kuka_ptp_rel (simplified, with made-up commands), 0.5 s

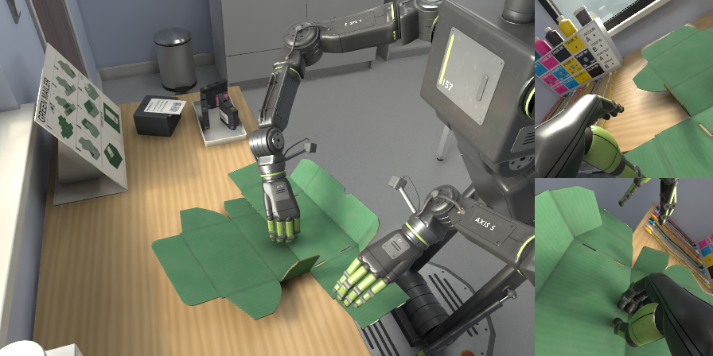R joints 75 25 -105 78 113 -39 -55, 471 -22 817, 0 0 -100, -2 100 0, 15, tips 17 34 123, 21 64 124, 4 65 125, -13 65 121, -28 68 109. L joints 79 58 -121 137 4 -80 121, 396 209 887, 25 -9 -97, -94 -28 -21, 96, tips 15 12 123, 22 -104 125, 4 -107 125, -12 -107 121, -28 -105 102. Torso joints 456. Base. Camera 723 672 1641, -21 -72 -66, -96 29 -1

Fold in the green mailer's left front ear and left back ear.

R: PTP_REL {A1 0.65, A2 -0.03, A3 -0.64, A4 0.64, A5 -0.83, A6 0.29, A7 1.29}
R: GRIP(24.7)
R: SET_thumb({thumb_x -1.9, thumb_y -10.5, thumb_z 1.8})
R: SET_index({index_x 0.3, index_y 2.1, index_z 1.2})
R: SET_middle({middle_x -0.5, middle_y 1.1, middle_z 0.1})
R: SET_ring({ring_x 0.2, ring_y 0.7, ring_z 1.2})
L: PTP_REL {A1 -2.58, A2 -19.24, A3 -7.83, A4 2.81, A5 3.78, A6 -32.13, A7 15.69}
L: GRIP(95.8)
